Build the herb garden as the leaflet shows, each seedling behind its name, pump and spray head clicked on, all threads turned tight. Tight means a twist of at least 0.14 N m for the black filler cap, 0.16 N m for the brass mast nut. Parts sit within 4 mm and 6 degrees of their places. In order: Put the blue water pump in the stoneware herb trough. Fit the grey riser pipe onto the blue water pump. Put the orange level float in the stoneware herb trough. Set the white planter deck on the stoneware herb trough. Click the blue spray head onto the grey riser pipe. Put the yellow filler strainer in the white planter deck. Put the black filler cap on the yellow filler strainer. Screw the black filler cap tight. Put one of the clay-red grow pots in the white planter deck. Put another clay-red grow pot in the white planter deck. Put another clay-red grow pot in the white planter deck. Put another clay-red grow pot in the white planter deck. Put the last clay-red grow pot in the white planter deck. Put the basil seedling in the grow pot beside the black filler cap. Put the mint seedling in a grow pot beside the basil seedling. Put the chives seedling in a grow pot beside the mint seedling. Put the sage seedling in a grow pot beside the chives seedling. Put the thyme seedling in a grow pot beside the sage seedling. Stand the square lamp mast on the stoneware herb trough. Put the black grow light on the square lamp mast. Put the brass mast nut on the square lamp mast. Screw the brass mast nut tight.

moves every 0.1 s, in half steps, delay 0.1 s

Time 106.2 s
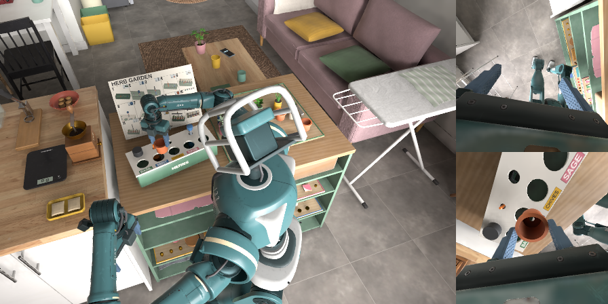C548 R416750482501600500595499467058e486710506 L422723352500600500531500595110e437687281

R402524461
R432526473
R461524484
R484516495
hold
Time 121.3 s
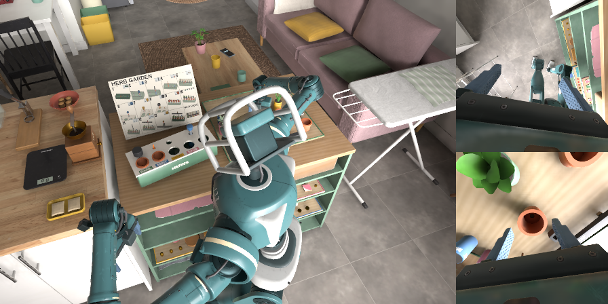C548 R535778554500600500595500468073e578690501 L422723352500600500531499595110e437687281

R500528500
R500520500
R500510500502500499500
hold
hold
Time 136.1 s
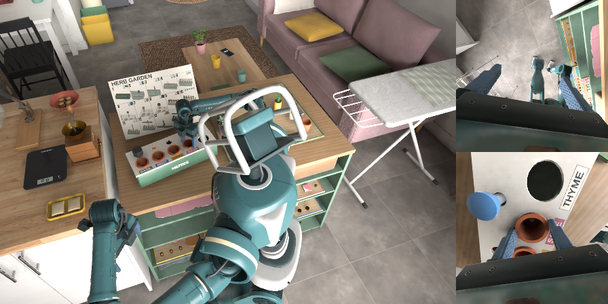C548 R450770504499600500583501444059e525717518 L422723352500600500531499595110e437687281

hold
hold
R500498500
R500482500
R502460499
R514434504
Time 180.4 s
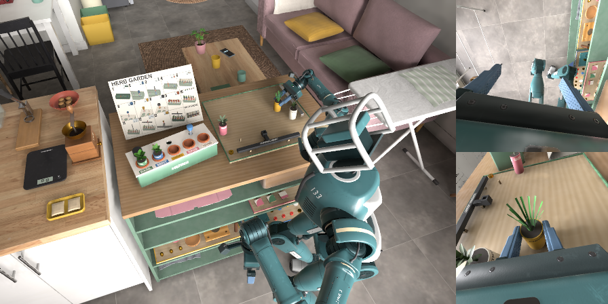C548 R563778587422550463457500590039e627752536 L514753353500600501503499600110e549716289

R487440479
R472430461
R453432438500498500500e526504483
R437442420
R428454413498498501500
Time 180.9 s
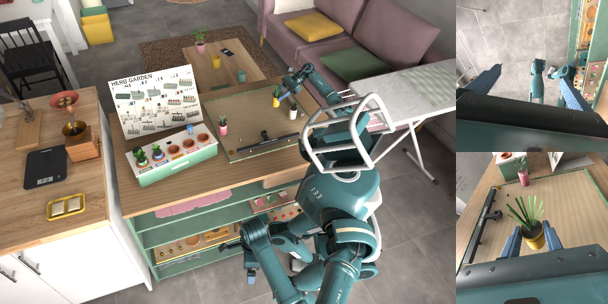C548 R555762577422551462456499590039e633750532 L514753353500600500503500600110e549716290

R423464410498496501500
R418472409e500500500
R415478411498498501500e491502505
R412480414498498501500e482496515
R408484417500496500500e474490522
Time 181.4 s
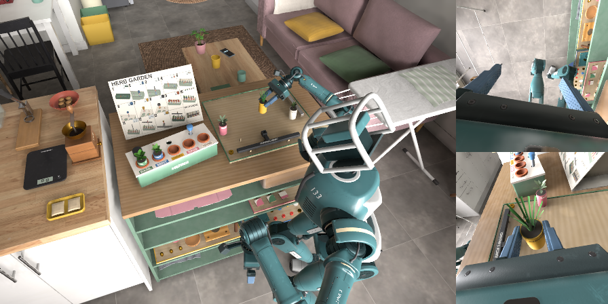C548 R534754553423550460454500589039e633750532 L514753353500600500503500600110e549716290

R406488418500496500500e462480530
R403488421500496500500e453474535
R400492424e443470538
R397494427500498500500e429470539
R394492431501496502500
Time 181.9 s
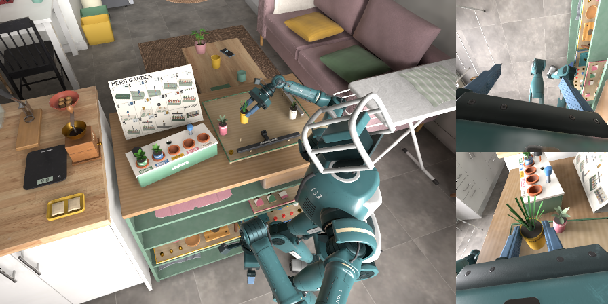C548 R509750531425551458451500587039e619743541 L514753353500600500503500600110e549716290

R393490435501496502500
R390494438
R390496443500498500500
R386496446
R385496448500498500500
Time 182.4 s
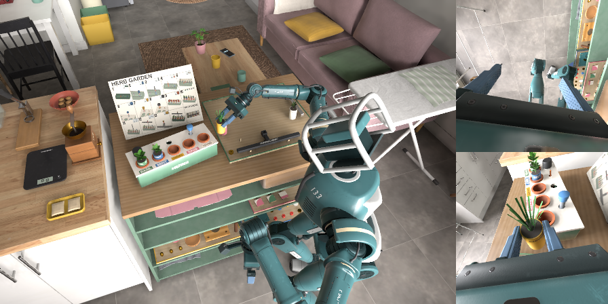C548 R480748513426550455448500585039e592731548 L514753353500600500503500600110e549715289

R384496451
R381496456501498502500
R380500458501498502500e380470469
R380502463e385472459
R388504468501500502500
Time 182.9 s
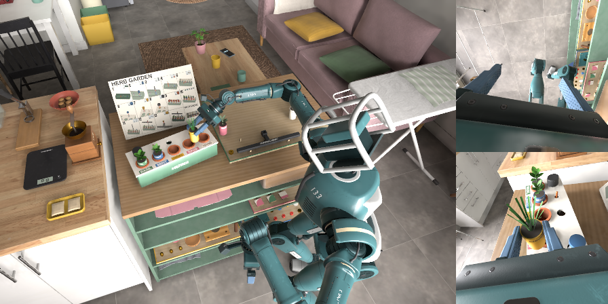C548 R450748499428550453445500584039e560723541 L514753353500600500503500600110e549715289

R405510475
R432516485501500502500
R458516493
R481510500
R494504502500500500500
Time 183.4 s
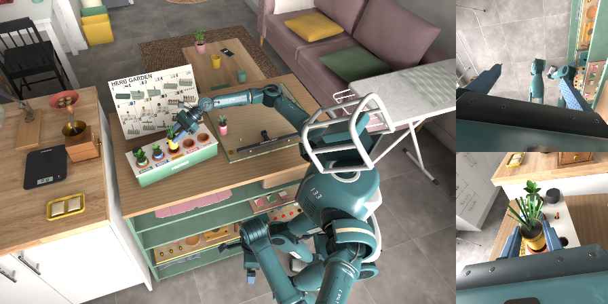C548 R431751494428550452445500583039e545724533 L513753353500600500503500600110e549716290

hold
hold
R502508499501500502500
R506514498503500503500
R506522500
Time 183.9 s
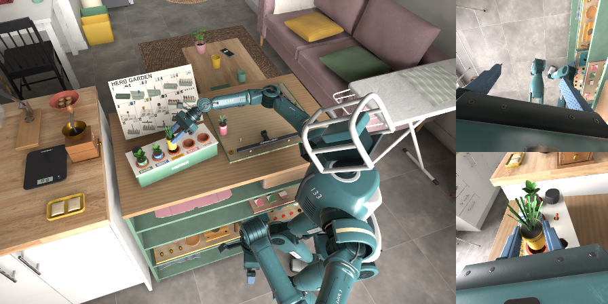C548 R431752494427550452445499583039e546725534 L514753353500600501503499600110e549716290

R502524499
R501530502
R501532502
R501532502
R500532500
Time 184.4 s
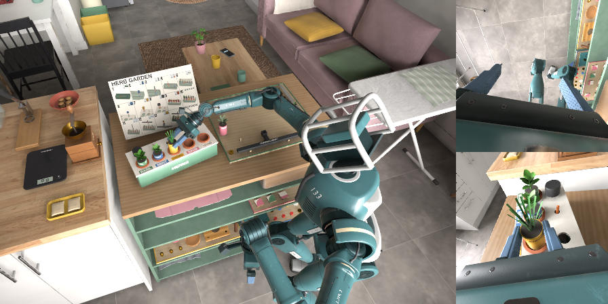C548 R432760494427550453445498583039e546729534 L514753353500600501503499600110e549716290

R498530501
R498526501
R500516500
hold
hold
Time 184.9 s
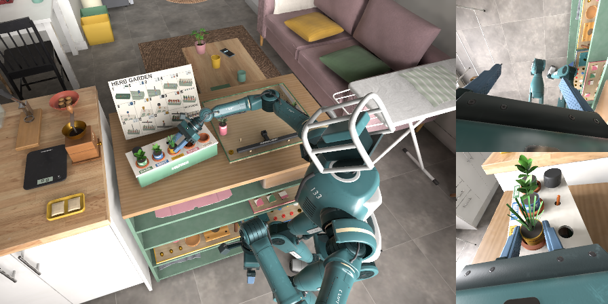C548 R431766494427549453445498583039e546731534 L514753353500600501503499600110e549716290

R500502500500500500512
hold
hold
hold
R508496504
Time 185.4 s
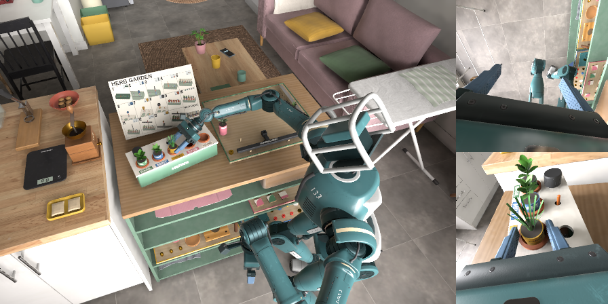C548 R432766494427549453445498583051e546731534 L514753353500600501503499600110e549716289

R519488513
R533472523
R548456528
R554444534499500498500
R553434537
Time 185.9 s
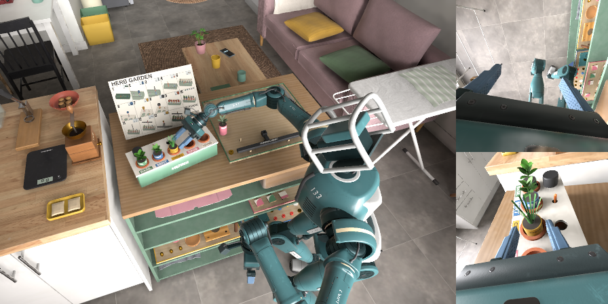C548 R438760498427549453445498583051e553729538 L513753353500600501503499600110e549716290

R559438548500500500503
R576454563
R591474575
R594488578
R595498580499498498500
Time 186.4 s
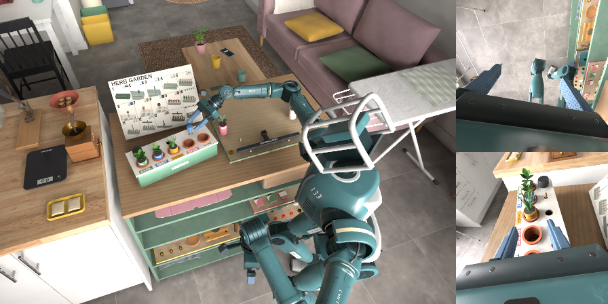C548 R459747515427549453446498584054e577729547 L514753353500600501503499600110e549716290

R595504582
R595510582
R595520580
R589536575e572522494 Le500498500
R583554571
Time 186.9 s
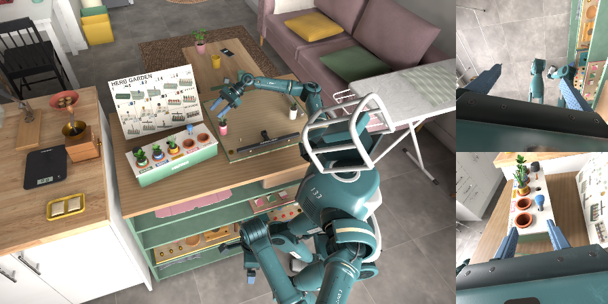C548 R482749535427550453445499584054e596732548 L514753353500600501503499600110e549716289

R568570557
R547582539
R524576521498500501500
R510556509
R503534503
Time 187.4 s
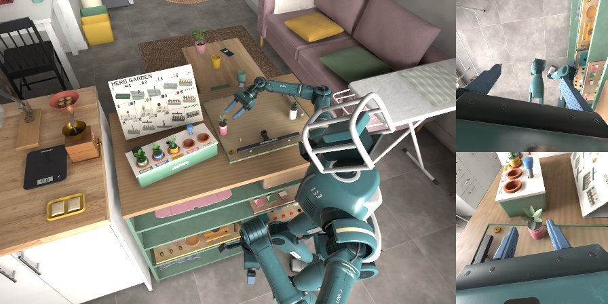C548 R498769549427549452445500583054e607736546 L514753353500600501503499600110e549715289

R500514500
R500504500
hold
hold
R489506493
R477514487502500499500
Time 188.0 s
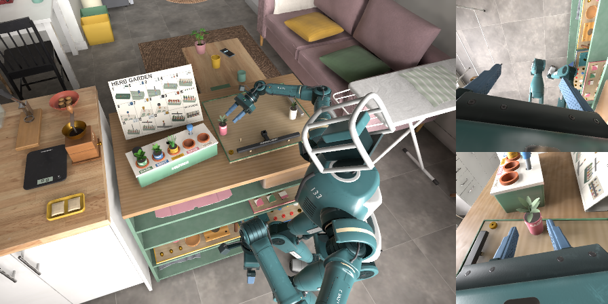C548 R498772549427550452445500584054e607736546 L514753353500600501503499600110e549715289

R464522481
R461526477
R465524478
R473518484
R487510492
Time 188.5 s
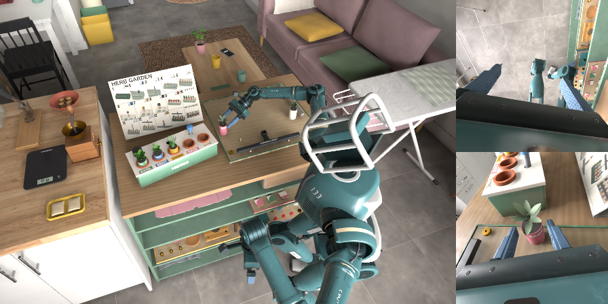C548 R489778544428550453445499583054e599734547 L514753353500600501503499600110e549715289

R495504498500502500500
hold
R502500499500500500496
hold
hold
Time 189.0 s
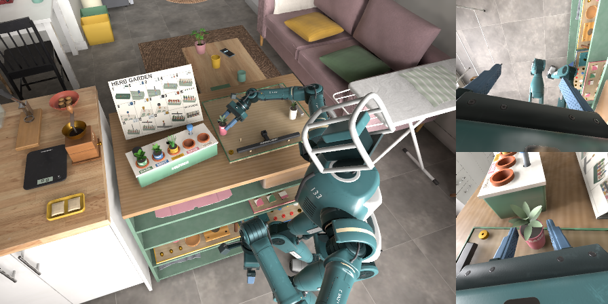C548 R488778543427550453445499584050e599734547 L514753353500600501503499600110e549715289

R500500500500500500496
hold
R500500500500500500496
hold
R500500500500500500496
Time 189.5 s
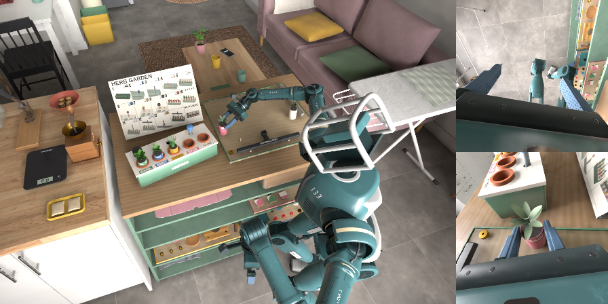C548 R488778543427550453445499584042e599734547 L514753353500600501503499600110e549715289

hold
R500500500500500500496
hold
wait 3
R500484500
R500464500
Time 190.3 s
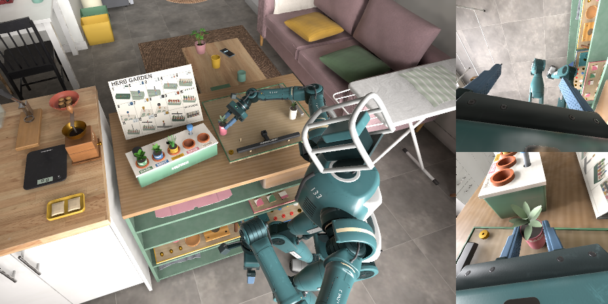C548 R488777543427550453445499584039e599734547 L514753353500600500503500600110e549715289

R497438492
R494420483
R485410463
R474412443499500498500
R459426423
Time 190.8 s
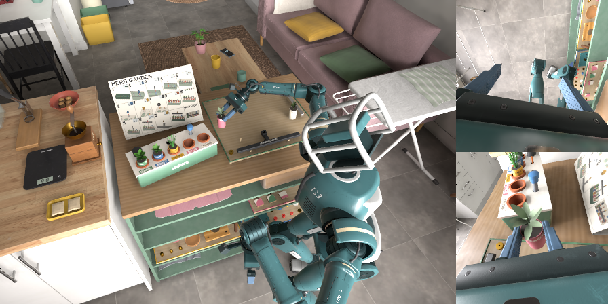C548 R485757535428550453445500584039e599733547 L514753353500600500503500600110e549715290

R445444413
R432466411
R418480416
R407488426e407476494 Le500502500
R402494434
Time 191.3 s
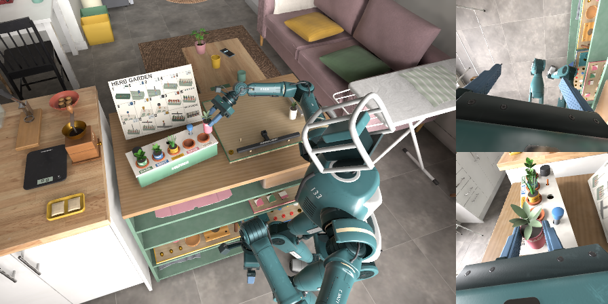C548 R468748514428550452445500584039e586730548 L514753353500600500503500600110e549715290

R407500451
R419514466
R443518481
R470522491
R489516499
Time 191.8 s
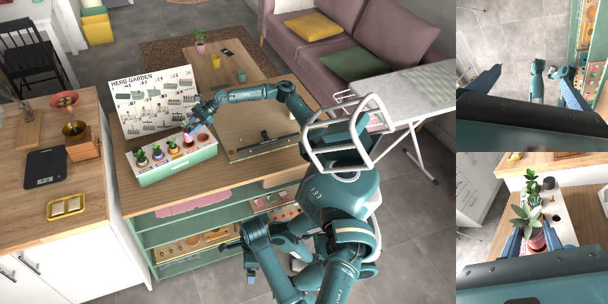C548 R448750503428550453445500584039e562726542 L513753353500600500503500600110e549716290

R496506501
hold
hold
R504506501
R509512501
R509518501499500503500
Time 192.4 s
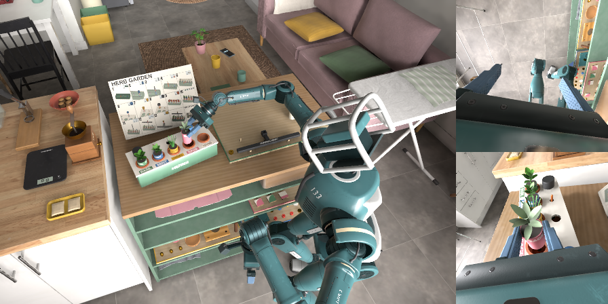C548 R448751503428550453445500584039e562726542 L514753353500600501503499600110e549716290

R504520501
R502526499500500500500
R500532500
R500536500
R500536500
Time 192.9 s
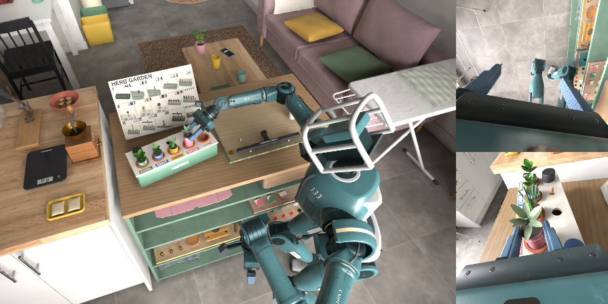C548 R449759503427550453445500584039e563729543 L514753353500600501503499600110e549716289

R500534500
R500528500
R501516502
hold
hold
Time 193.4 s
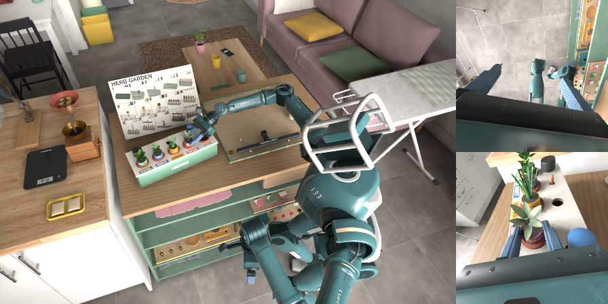C548 R449766503427549453445499584039e563731543 L514753353500600501503499600110e549716289

R498502501
hold
R500502500500500500512
hold
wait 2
R503498501
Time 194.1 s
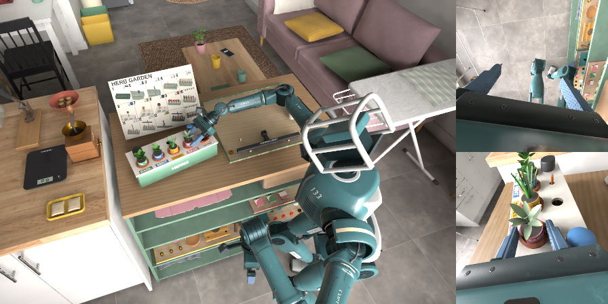C548 R449766503427549453445499584051e563731543 L514753353500600501503499600110e549716290

R513490508
R530480519
R556470529
R582466537500500500503
R604472539500502500500
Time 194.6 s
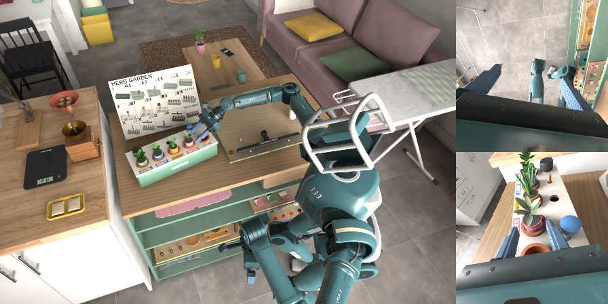C548 R460760510427549453446499584052e575730546 L513753353500600501503499600110e549716290

R618482536
R625486538500502500500
R625488540e626522487
R624488540499502498500e625526476
R622488543499502498500e619532466
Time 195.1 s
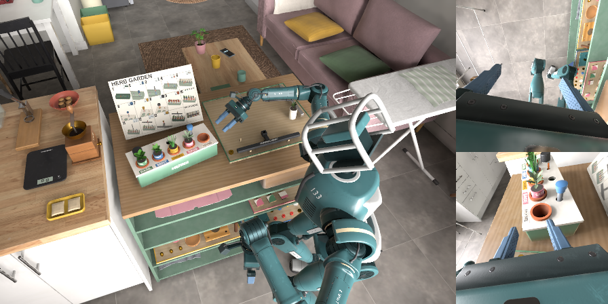C548 R489757520426549455448499585054e603733547 L514753353500600501503499600110e549716290

R623486545500502500500
R622488547500502500500
R621486550499502498500
R619486552499502498500e578528444
R619486557500502500500e567530443
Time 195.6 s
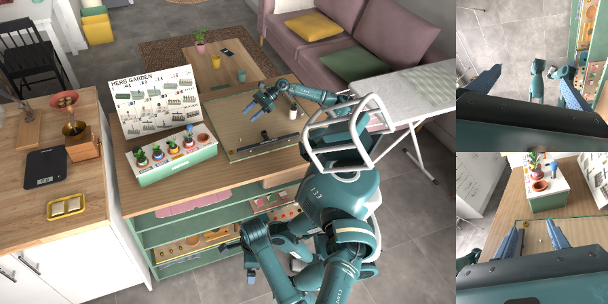C548 R525753535424550458451500587054e636742532 L514753353500600501503499600110e549716289

R617488557500502500500e553520450
R616490560499502498500e546512455
R617490564499502498500
R616494566500502500500
R614500567500502500500
